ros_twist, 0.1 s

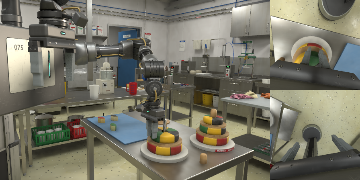R 347 -171 383, 0 0 -100, 0 -100 0, 110. L 496 277 101, 0 0 -100, -78 63 0, 26. Base. Camera 680 -618 439, -28 95 -15, 96 29 2

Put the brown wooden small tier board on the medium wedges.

right_twist: {linear: {x: 0.000, y: 0.000, z: 0.000}, angular: {x: 0.00, y: 0.00, z: 0.00}}
right_gripper: {position: 0.110}
left_twist: {linear: {x: -0.047, y: 0.069, z: 0.156}, angular: {x: -0.02, y: 0.04, z: 0.36}}
left_gripper: {position: 0.026}
cmd_vel: {linear: {x: 0.000, y: 0.000}, angular: {z: 0.00}}
